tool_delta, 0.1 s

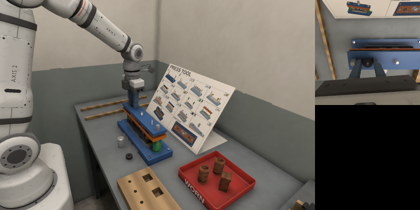R -93 348 715, 0 100 1, 60 1 -80, 33. Base. Camera 490, 2 44 90, 100 -4 0

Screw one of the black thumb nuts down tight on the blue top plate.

R500500500500500500467 B500500500
